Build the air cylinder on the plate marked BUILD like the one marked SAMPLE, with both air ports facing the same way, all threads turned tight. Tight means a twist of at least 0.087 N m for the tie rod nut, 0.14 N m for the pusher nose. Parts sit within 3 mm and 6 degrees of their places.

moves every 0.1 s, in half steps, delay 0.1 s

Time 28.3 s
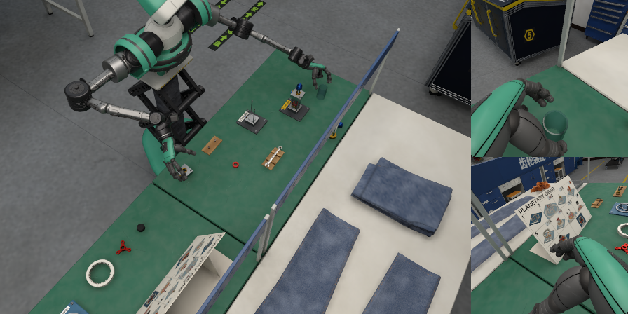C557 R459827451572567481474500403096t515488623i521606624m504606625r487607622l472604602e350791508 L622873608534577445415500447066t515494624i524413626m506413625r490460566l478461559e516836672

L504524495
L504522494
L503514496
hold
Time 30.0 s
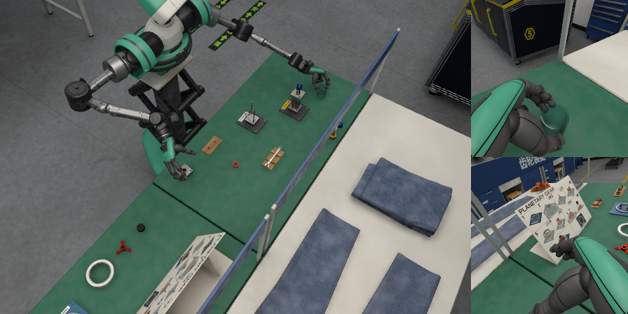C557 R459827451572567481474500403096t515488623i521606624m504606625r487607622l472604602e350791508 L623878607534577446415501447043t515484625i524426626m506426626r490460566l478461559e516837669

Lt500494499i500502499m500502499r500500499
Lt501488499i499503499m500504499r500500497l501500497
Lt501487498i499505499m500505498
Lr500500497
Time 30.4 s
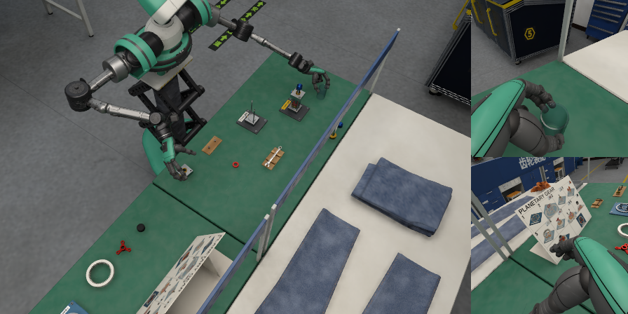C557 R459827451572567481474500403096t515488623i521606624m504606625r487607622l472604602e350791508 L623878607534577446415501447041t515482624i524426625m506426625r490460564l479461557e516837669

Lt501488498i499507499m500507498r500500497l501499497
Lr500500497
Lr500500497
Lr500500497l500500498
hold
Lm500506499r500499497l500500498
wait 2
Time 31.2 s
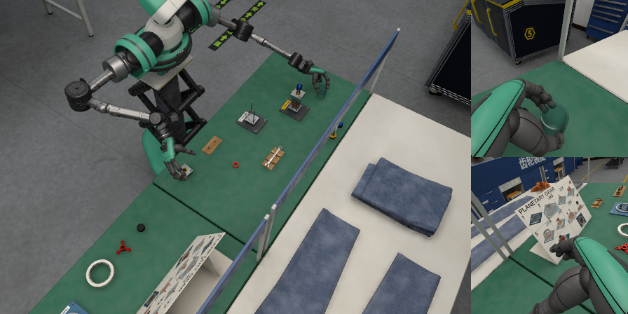C557 R459827451572567481474500403096t515488623i521606624m504606625r487607622l472604602e350791508 L623878607534577446415501447041t515483624i523427625m506427625r490460558l479460552e516837669

Lt500488498r499499499l500499499
hold
hold
L500484500i500506499r500499499l500499499
L498470501
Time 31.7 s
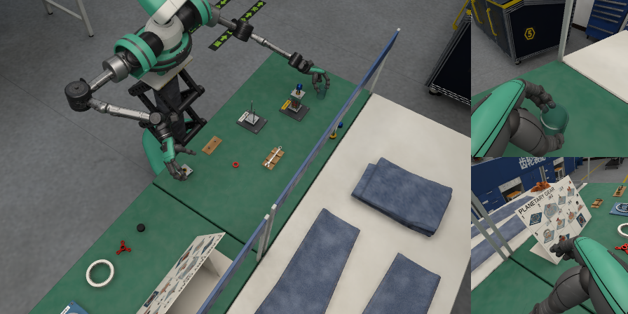C557 R459827451572567481474500403096t515488623i521606624m504606625r487607622l472604602e350791508 L623878607534577446415500447041t515483624i523427625m506427625r490459557l478459551e516837670

L496462500500502500500
L489460496
L480448492500504500500
L469438487500508500500
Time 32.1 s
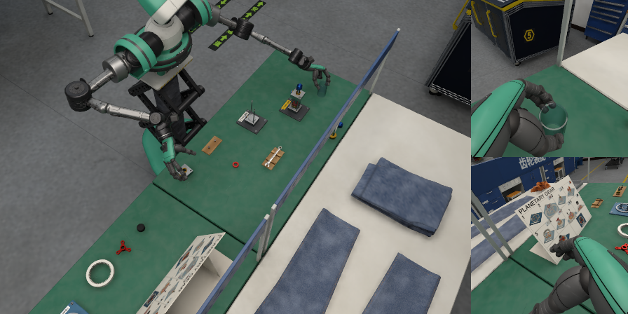C557 R459827451572567481474500403096t515488623i521606624m504606625r487607622l472604602e350791508 L622871606534577445415501448041t515482624i524427625m506426625r490458556l478458551e516836672

L459424485500510500500
L453414483500510500500e503478532
L451410482501510502500e506474529
L451410482501512502500e506476521
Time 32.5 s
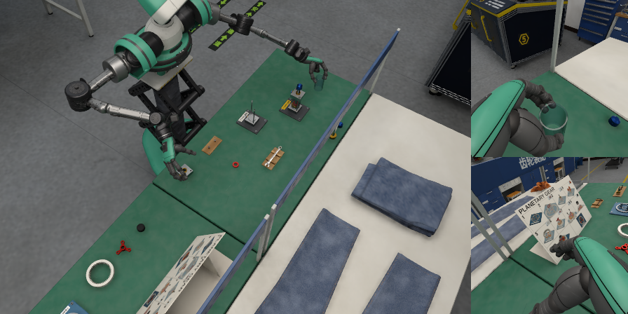C557 R459827451572567481474500403096t515488623i521606624m504606625r487607622l472604602e350791508 L613853603530577443411501454041t515482624i524427625m506426625r490458556l478458551e516831680

L450410481498512501500e508478516
L452408480498512501500e508476512
L447412480500512500500t502488498r500499500
L442418478500514500500
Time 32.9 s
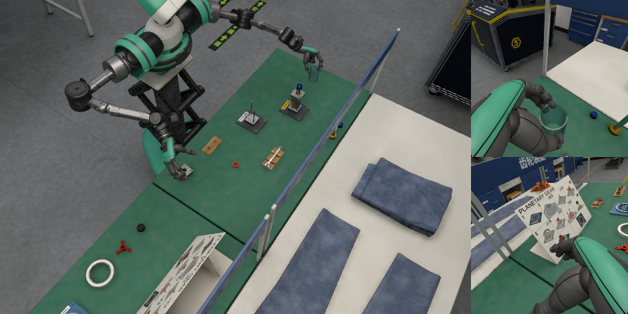C557 R459827451572567481474500403096t515488623i521606624m504606625r487607622l472604602e350791508 L601833598525577441408501462041t515482624i524427625m506426625r490458556l478458551e518827682

L428440474501516502500
L415462469500518500500
L408484464500520500500
L405496463499522503500e494502514
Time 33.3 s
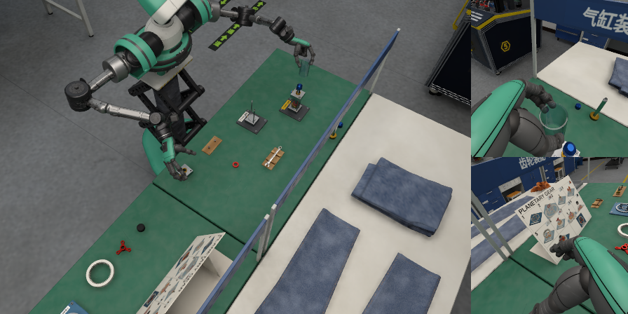C557 R459827451572567481474501403096t515488623i521606624m504606625r487607622l472604602e350791508 L585822592518577439404501473041t516482624i524427625m506427625r490457556l478458550e518826684

L405500463498522501500
L403504464500522500500
L403510464501522502500
L406520465499522503500
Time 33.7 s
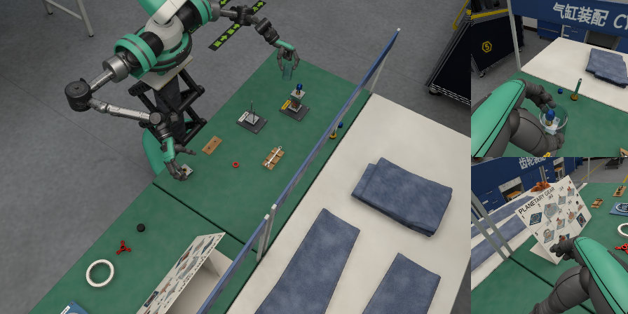C557 R459827451572567481474500403096t515488623i521606624m504606625r487607622l472604602e350791508 L563822584508577437401501488041t516482624i524427625m506427625r490457556l478458550e516827686

L410530465498520501500
L414538467500520500500
L418540470500518500500e491516500
L423538472499518503500
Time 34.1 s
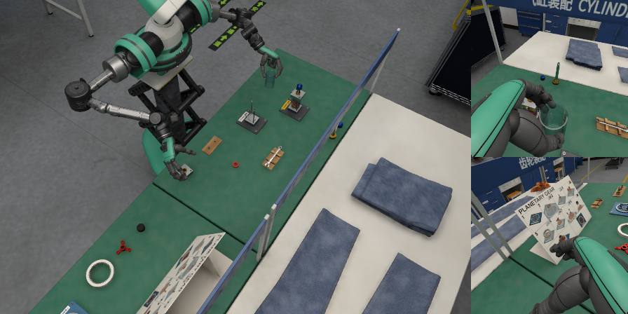C557 R459827451572567481474500403096t515488623i521606624m504606625r487607622l472604602e350791508 L546828578500577436400501501041t516482624i524427625m506427625r490457556l478458550e514831686

L436532476499514503500
L452528482500510500500
L475528490500506500500
L489528496
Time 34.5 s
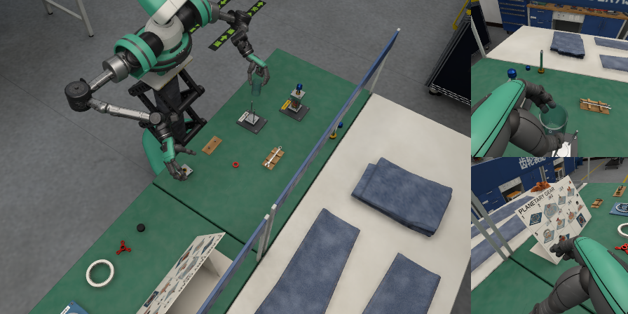C557 R459827451572567481474500403096t515488623i521606624m504606625r487607622l472604602e350791508 L532836572493577436401501512041t516482624i524427625m506427625r490457556l478458550e513835685

L498518501
hold
hold
L500500500
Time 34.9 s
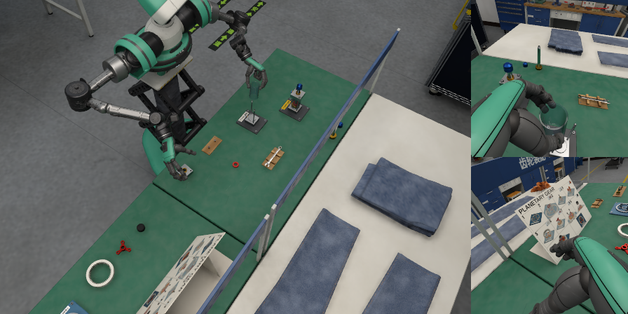C557 R459827451572567481474500403096t515488623i521606624m504606625r487607622l472604602e350791508 L530840572492577436401500513041t516482624i524427625m506427625r490457556l478458550e511836686

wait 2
L498502483504500498500
L496504466507500496500
L496506457509500495500
L497506459510500497500
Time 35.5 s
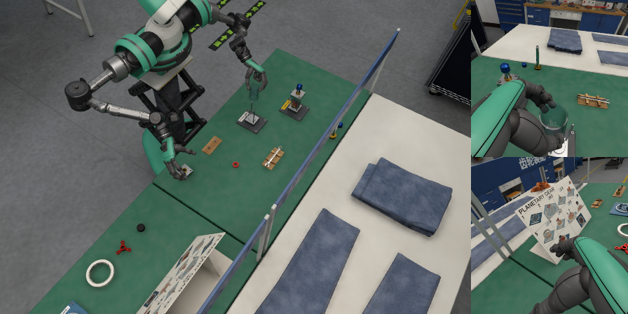C557 R459827451572567481474500403096t515488623i521606624m504606625r487607622l472604602e350791508 L530841568493578438401501513041t516482624i524427625m506427625r490457556l478458550e512838680

L498510470508500498500
L497514481505500497500
L498516492
L499518498
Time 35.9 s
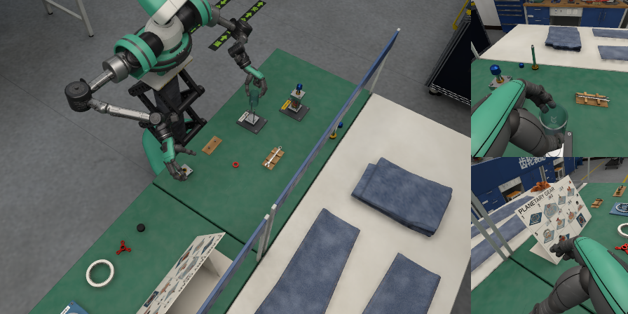C557 R459827451572567481474501403096t515488623i521606624m504606625r487607622l472604602e350791508 L529844561495582443401502513041t516482624i524427625m506427625r490457556l478458550e514840671

L500522500
L500528500
L500536500e494504514
L501544502
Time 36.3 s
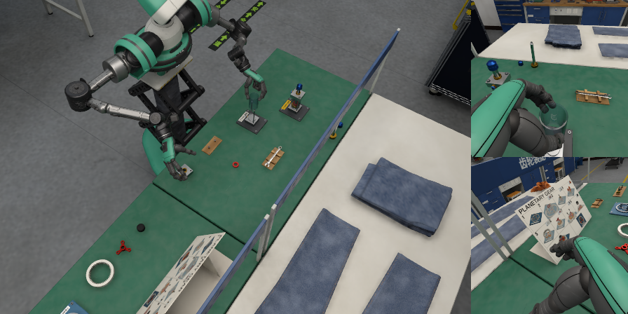C557 R459827451572567481474501403096t515488623i521606624m504606625r487607622l472604602e350791508 L530849561495582443401503513041t516482624i524427625m506427625r490457556l478458550e512841673

L501548502
L500548500
L500548500
L498548501
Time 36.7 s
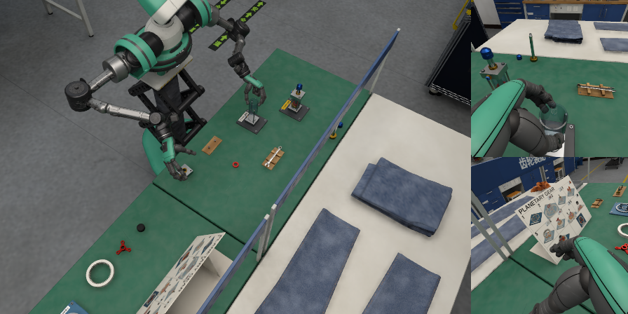C557 R459827451572567481474500403096t515488623i521606624m504606625r487607622l472604602e350791508 L530860561495582443401503513041t516482624i524427625m506427625r490457556l478458550e509844675

L498542501
L501534502
L500518500
L500506500
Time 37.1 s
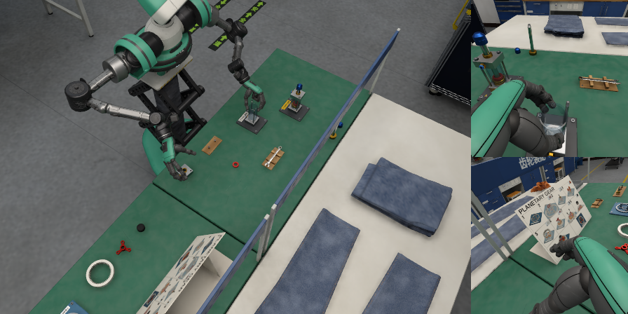C557 R459827451572567481474500403096t515488623i521606624m504606625r487607622l472604602e350791508 L530869561495582443401503513041t516482624i524427625m506427625r490457556l478458550e507846677

L500500500
hold
hold
L500504500
L498508501
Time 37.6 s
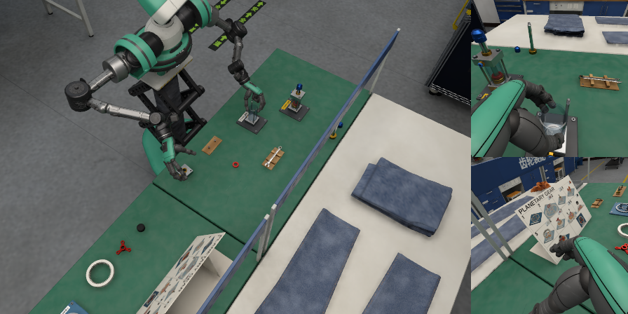C557 R459827451572567481474500403096t515488623i521606624m504606625r487607622l472604602e350791508 L530869561495582443401503513041t516482624i524427625m506427625r490457556l478458550e507846677

L498508501501502502500
L500508500
L500508500500500500500
L498508501t500488498
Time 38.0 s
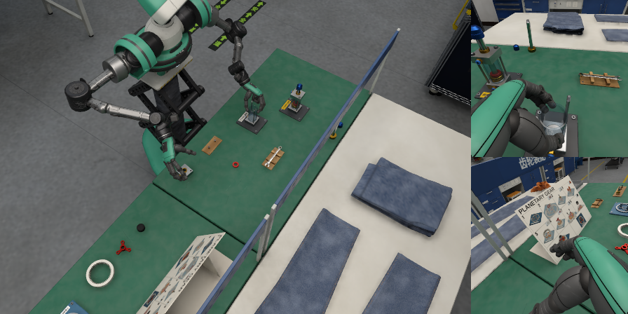C557 R459827451572567481474500403096t515488623i521606624m504606625r487607622l472604602e350791508 L530871561494582443401502514041t516482624i524427625m506427625r490457556l478458550e506846677

hold
L500506500
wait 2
L500502500t499491499i499505499m500505499
L500500500500500500500t500497500i500502500m500502500e505494502
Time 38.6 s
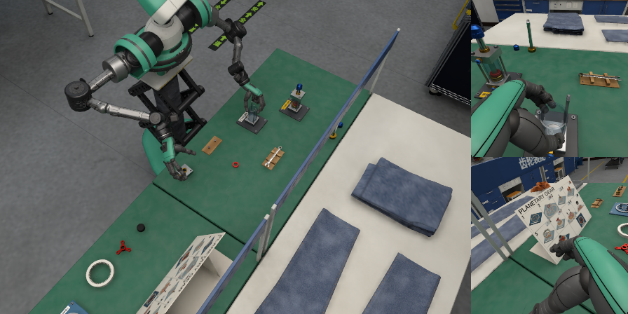C557 R459827451572567481474500403096t515488623i521606624m504606625r487607622l472604602e350791508 L530871561494582443401502514041t516482624i524427625m506427625r490457556l478458550e506847677

L500500500t500501500i500499500m500499500
Lt500501500i500498500
Lt500502500i500498500m500498500
L500498500t500502500i500498500m500497500
L501484502t500505500i500493500m500493500r500501501l500501501
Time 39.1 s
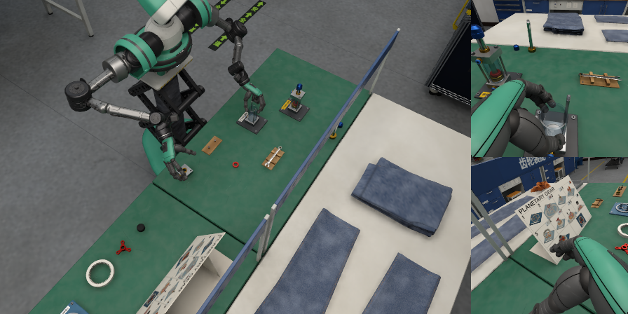C557 R459827451572567481474500403096t515488623i521606624m504606625r487607622l472604602e350791508 L530871561494582443401502514045t516485624i524425626m506425626r490457556l478458550e507846677

L501468502t499507500i500491500m500491500r500500503l501503503
L501462502t499505500i499493500r500501504l500501504
L501462502r500500505l500501503
L499456503r500502505l500500506
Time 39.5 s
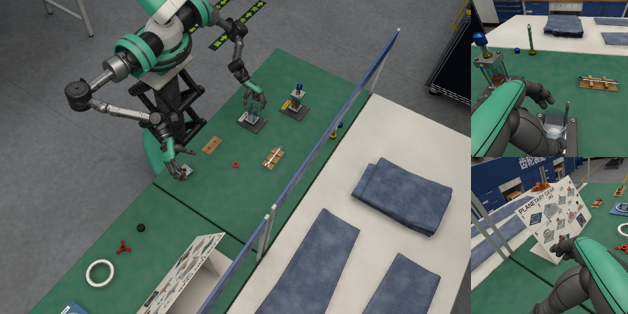C557 R459827451572567481474500403096t515488623i521606624m504606625r487607622l472604602e350791508 L530866561494582443401502514059t516490624i524417626m506417626r490458559l478460553e508845677

L500452504r500500503
L499456503r500500502
L501464502r500500502
L500480500r500501503
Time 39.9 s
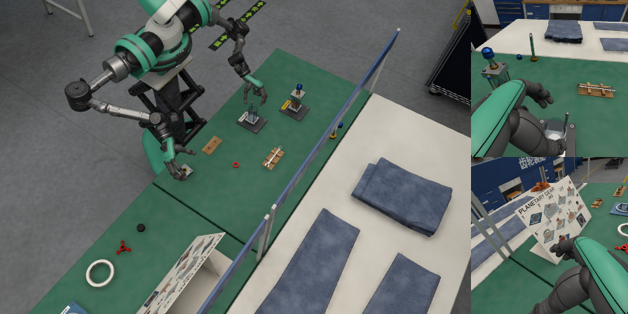C557 R459827451572567481474500403096t515488623i521606624m504606625r487607622l472604602e350791508 L530855562494582443401502513061t515491624i524416626m506415626r490458564l478461559e511842675

L500492500r500501501
Lr500501501
hold
hold
B505497494
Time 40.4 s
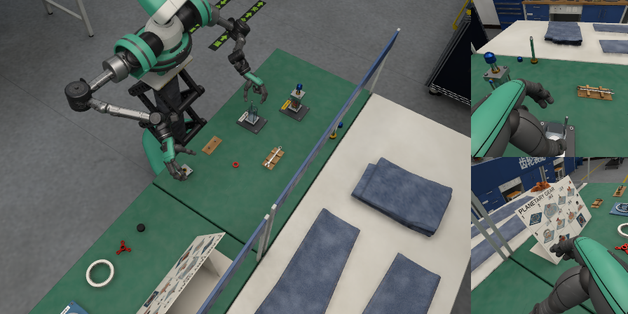C557 R459827451572567481474500403096t515488623i521606624m504606625r487607622l472604602e350791508 L530854562494582443401502514061t515491624i524416626m506415626r490460566l478460559e511842675

B513492485
R502502495500500500500 B521486474
B528481466
B534477459
